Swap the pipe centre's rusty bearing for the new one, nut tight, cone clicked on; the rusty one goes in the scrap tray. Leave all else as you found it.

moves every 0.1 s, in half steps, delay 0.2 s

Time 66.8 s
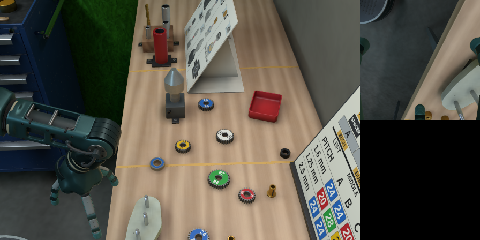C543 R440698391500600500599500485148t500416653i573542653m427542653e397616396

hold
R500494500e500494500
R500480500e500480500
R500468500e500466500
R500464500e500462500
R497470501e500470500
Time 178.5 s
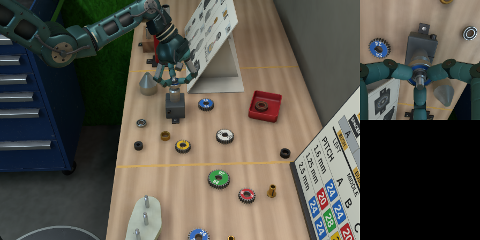C543 R490687492501600500405501532023t500480635i517510635m482510635e421630458

R498544499m498501503
R498548499t500499502m499501502
R498546499t500502500i497498500m503498500
R497542501t500505498i493496497m507496497
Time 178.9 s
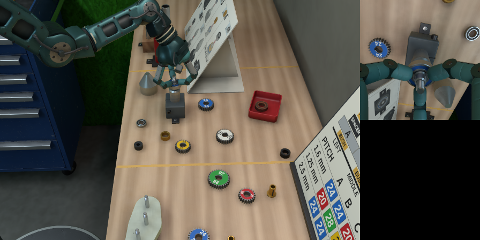C543 R490689492501600501405501532023t500480635i517510634m483510634e421630457

R496536499t500506497i492495496m508495496
Rt500504500i493496498m506497498
Rt500501501i495497500m504498499
Rt500499502i496498501m503498501
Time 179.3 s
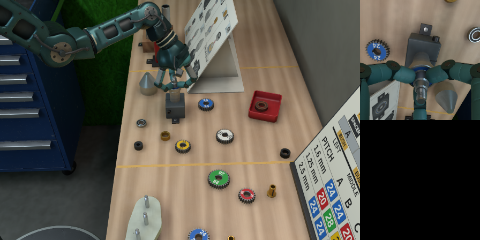C543 R491692492501600501405501532016t500485631i515509631m486508632e422630458

R497528501i497498501m502499501
R497518501t500500501i499499500m501500500
R497506501t500499500i501500500m499500500
R497504501
R497502501t500497500i502501500m498501500
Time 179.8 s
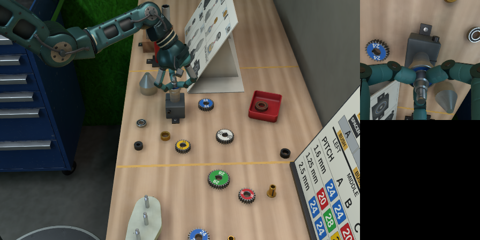C543 R491692492501600501405500532016t500485632i515509632m486508632e421630457

R496492499t500497501i502501501m497502501
R497478498t500491504i506503502m494504502
R500456500t500489504i506504503m493504503
R501440498t500492503i505503503m494503503
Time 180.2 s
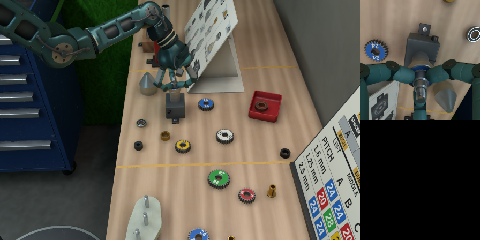C543 R490690492500600501405500532021t500482632i517510632m483510632e421630457

R500430493500498500500i503502503m496502503
R495432482500494500500t500499501i502501502
R487454452499486502500t500499501m498501502
R480478420499476502500i501501501
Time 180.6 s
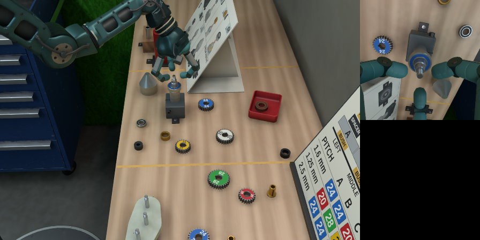C543 R490677491500600501405500531037t500473635i523513635m477513635e421631456

R477498404500472500500
R477514404500472500500
R479542418500474500500
R484568438500480500500
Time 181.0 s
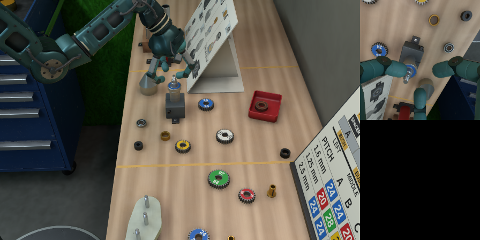C543 R486673474500600501401500514039t500472636i524514636m476514637e413638444

R492588465
R496596488500496500500
R498594499
R500582500
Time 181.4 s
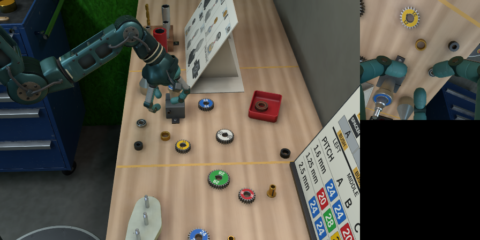C543 R483688463500600501400500502039t500472636i524514636m476514637e405642437

R500560500
R498536499
R500514500
R500504500
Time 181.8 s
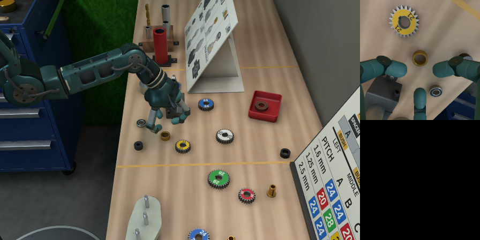C543 R483704463500600501400500501039t500472636i524514636m476514637e404642437

hold
hold
R500508500
R500518500497500501500
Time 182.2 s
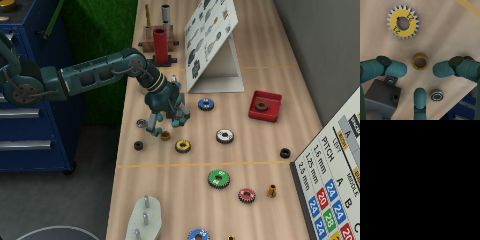C543 R483705463500600501400500501039t500472636i524514636m476514637e404642437

R500530500
R499540502
R500538500
R500530500
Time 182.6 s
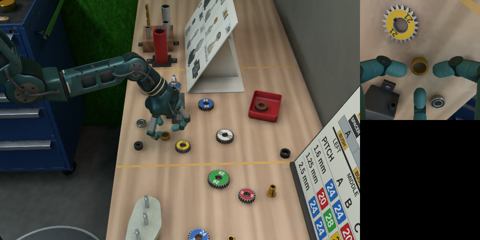C543 R483711463500600500400500502039t500472636i524514636m476514637e405642437

R502522501
R500518500
R500510500
hold
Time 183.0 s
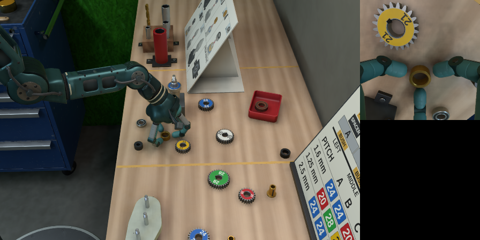C543 R483717463500600500400500501039t500472636i524514636m476514637e407641438

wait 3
R500502500
hold
hold
Rt500506500i496498500m504498500
hold
Ri496498500
Rt500503500i496498500m504498500
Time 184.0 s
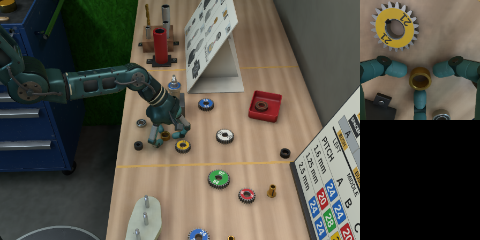C543 R483717463500600500400500501035t500474636i523513636m477513636e407641438

R500502500t500502500i496498500m504498500
Rt500502500i496498500m504498500
Rt500503500i496498500m504498500
Rt500500499i498499499m502499499
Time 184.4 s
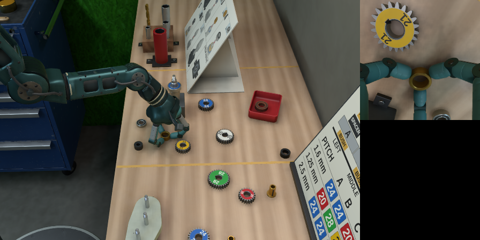C543 R483717463500600500400500501026t500479636i518511636m482511636e407641438

Rt500503497i493496495m506496495
Rt500507495i489494492m511494492
R500496500
R500484500
R500466500
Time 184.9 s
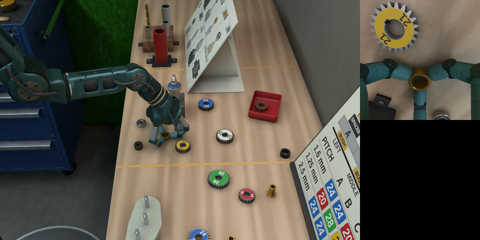C543 R483717463500600500400500501023t500480635i517510635m483510635e407641438

R500444500
R500424500
R500408500
R502402501
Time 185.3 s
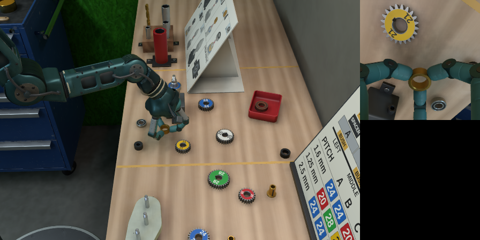C543 R483706463500600500400500502023t500480635i517510635m483510635e404642437

R502400504
R506408519500502500500
R511418544500504500500
R517442567499508502500
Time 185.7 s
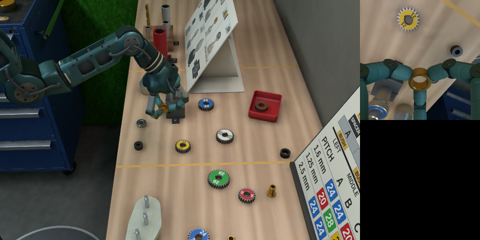C543 R483685464501600500400501502023t500480635i517510635m483510635e406642438

R521470585499510502500
R524490592500510500500
R523498586502510501500
R517500567502508501500
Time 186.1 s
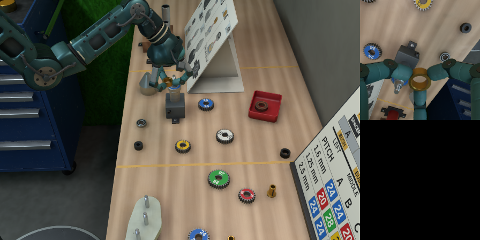C543 R487677481500600499400500509023t500480635i517510635m483510635e416636449

R509498543
R504498522501502498500
hold
R502500501
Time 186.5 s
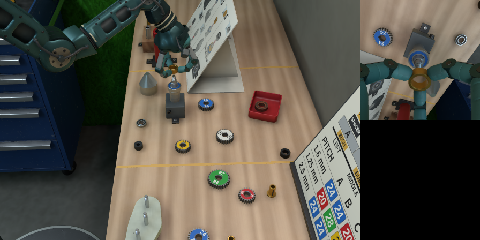C543 R490677492500600500401500513023t500480635i517510635m483510635e420631456

hold
hold
R498512499
R498526499
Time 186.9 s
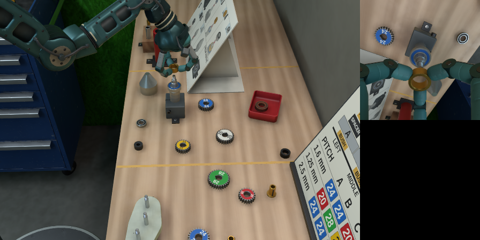C543 R490677492500600500401500513023t500480635i517510635m483510635e420631456

R498538499
R500544500
R500544500
R500536500
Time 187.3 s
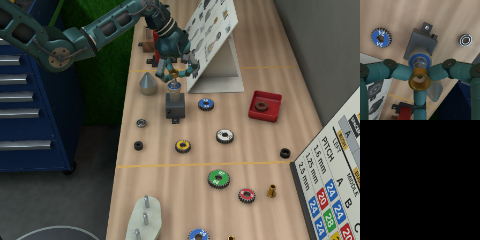C543 R490684492500600500401500513023t500480635i517510635m483510635e420632455

R500528500
R500520500
R500510500
hold
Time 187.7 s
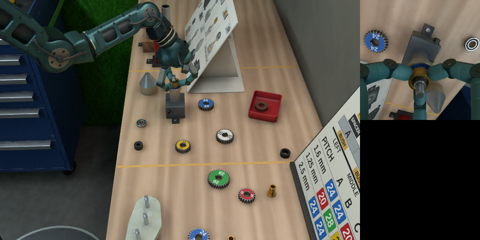C543 R490691492500600500401500513023t500480635i517510635m483510635e419632455

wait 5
Rt500504498i493495496m507495496
Rt500501499i498498499m502498499
R500504500499502502500t500499500i501500500m499500500
Rt500499500i501501500m499501500
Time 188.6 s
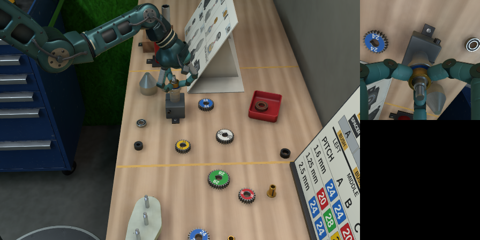C543 R490691492500600500401500513023t500480635i517510635m483510635e419632455

R500494500500500500500t500498500i502501500m498501500
R498480499t500497500i502501500m498501500
R500456500t500493501i506503500m494503500
R498438499i506503501m494503501
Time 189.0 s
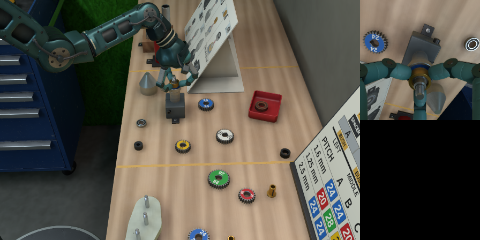C543 R490689492500600500401500513028t500477635i519511635m481511635e419632455

R491430496
R478434490
R452458474
R428482460
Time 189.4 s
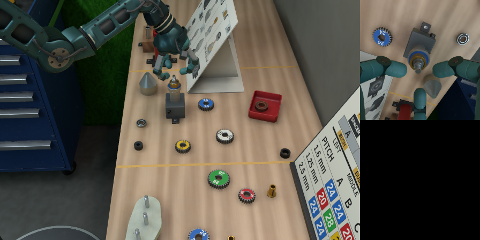C543 R488675491501600500401500513040t500471636i524514636m475514636e419633455

R417502452
R417516452
R428542460
R447568471
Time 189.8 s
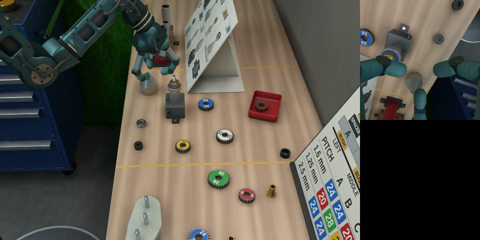C543 R471674482501600500401501513041t500471636i525514636m475514636e405641446

R473590483
R490596493
R498592499
R500580500
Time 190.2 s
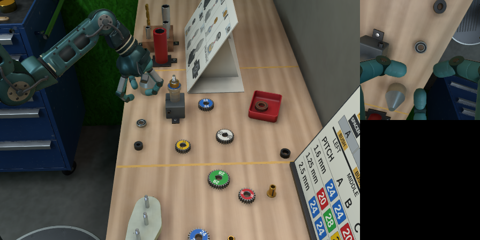C543 R464692477500600500401500513041t500471636i525514636m475514636e396644439

R499556502
R498534499
R500516500
hold
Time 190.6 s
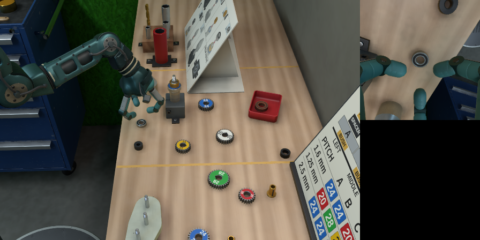C543 R464705477500600500401500513041t500471636i525514636m475514636e395644438

hold
hold
hold
R498512499
R498528499
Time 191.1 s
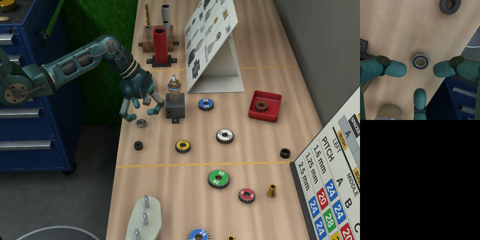C543 R464705478500600500401500513041t500471636i525514636m475514636e395644438

R500542500
R500548500
R501542498
R500530500
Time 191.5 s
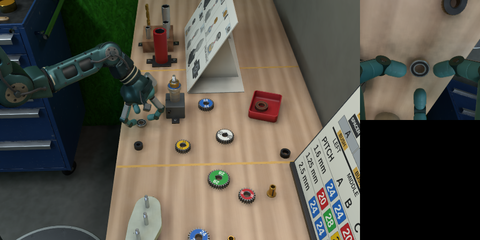C543 R464713477500600500401500513041t500471636i525514636m475514636e396644439

R500514500
hold
Rt500499501
Ri501501501
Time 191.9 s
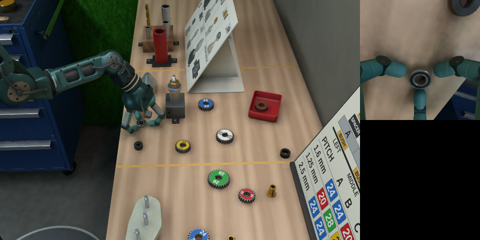C543 R464717477500600500401500513040t500471636i525514636m475514636e396644439

Rt500504501i498499501m502499501
Rt500505500i496498500m504498500
Ri496498500
Rt500504500i496498500m504498500
Ri496498500m504498500
Ri496498500m504498500
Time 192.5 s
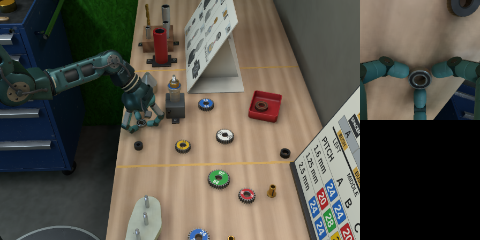C543 R464717477500600500401500513033t500476636i522512636m478512636e396644439

Rt500503500i496498500m504498500
Rt500502498i496498497m504498497
Rt500508494i487493491m513493491
Rt500514489i480488483m520488483
Rt500515490i479488483m521488483
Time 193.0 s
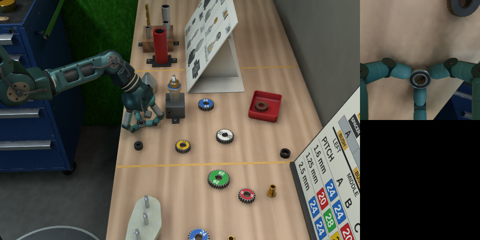C543 R464717477500600500401500513027t500478636i519511636m481511636e396644439

R500490500i480488484m520488484
R500476500
R500454500
R502432501
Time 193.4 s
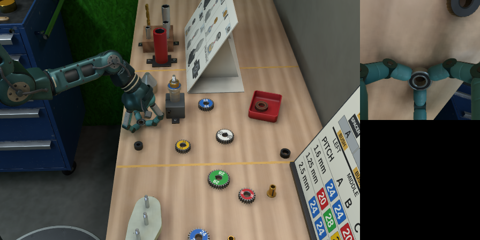C543 R464716477500600500401500513024t500479634i518510634m482510634e396644439

R502416501
R500406500
R502400501
R508400506
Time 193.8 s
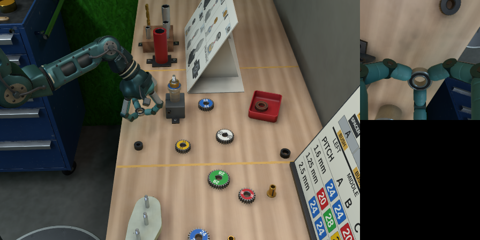C543 R464701477500600500401500513024t500479634i518510634m482510634e395644438

R527414517
R549430527
R570456539
R583480545
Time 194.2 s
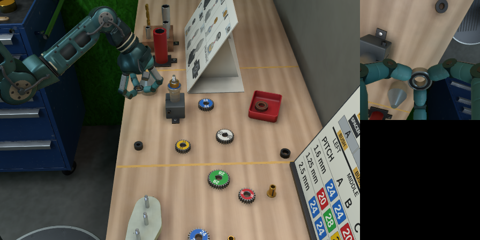C543 R468681479500600500401500513024t500479634i518510634m482510634e402642444

R581494544
R572498540
R551500528
R530500516
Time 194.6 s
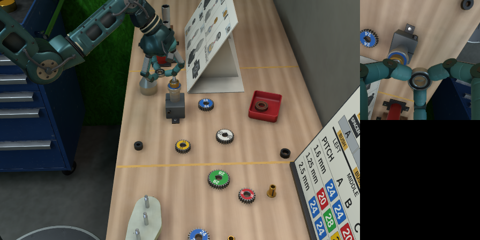C543 R484677489499600500401499513024t500479634i518510634m482510634e417634454

R513500506
R503498502
hold
hold
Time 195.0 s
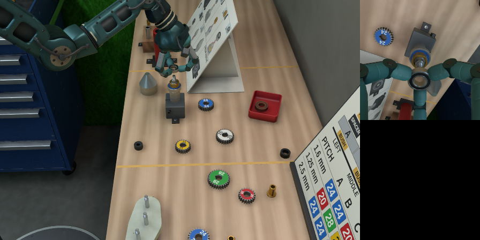C543 R490677492500600500401500513024t500479634i518510634m482510634e421631456

R497512501
R497524501500498500500
R500534500
R500536500
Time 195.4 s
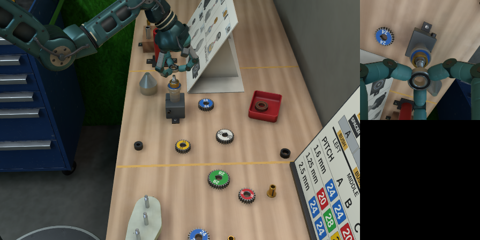C543 R490678492500600500401500513024t500479634i518510634m482510634e420632455

R500532500
R500524500
R500520500
R500516500
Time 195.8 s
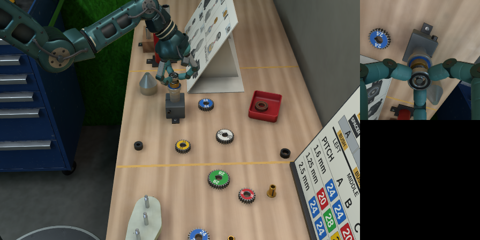C543 R490685492500600500401500512024t500479634i518510634m482510634e419632455

R498516499t500513492i481488486m519488486
hold
hold
R498516499t500516490i478487484m522486483
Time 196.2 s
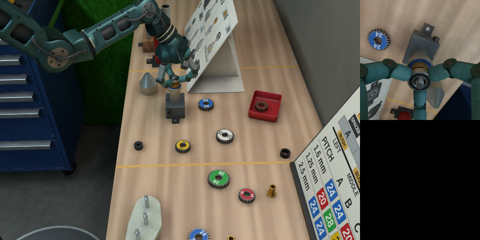C543 R490687492501600500401501512024t500479634i517510633m482510634e420632455

R498520499t500519488i475485480m525485479
R498522499t500519487i475485479m525484478
R498524499i475485479m525484479
R498524499i475485479m525485480
hold
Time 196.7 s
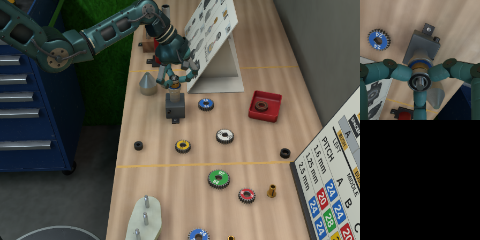C543 R490687492501600501401501512023t500480633i517510633m483510632e419632455

R498520499
hold
Rt500515491i479488486m520488486
R498512499t500505497i492495496m508495496
R498506499498502503500t500499500i499499500m501499500
Rt500499500i499500500m501500500
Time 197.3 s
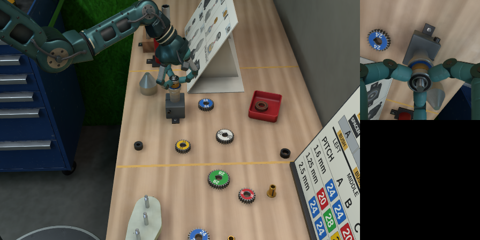C543 R490687492501600501401501512024t500479634i518510633m483510633e419632455

R500506500t500499500i500500499m499500500
R500494500t500498500i501500500
R498480499m499501499
R500472500t500498499i501500499m499500499
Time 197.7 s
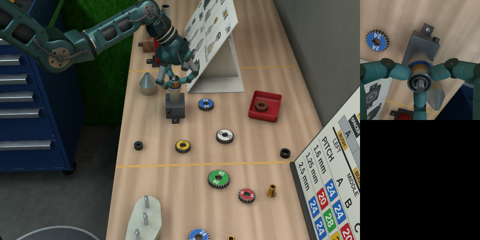C543 R490687492500600500401500513029t500477634i519511634m481511633e420632455

R500474500t500499499
R500484500t500499501i502501501m498501502
R500494500t500498502i503502503m497502503
Rm497502503
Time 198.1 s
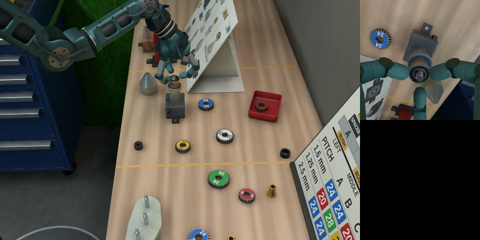C543 R490682492500600500401500513031t500475633i520512633m480512633e420632455

Rt500499502m498501502
Rt500503501i499499501m501500501
Rt500506501i497498501m503498501
hold
Rt500504500i496498500m504498500
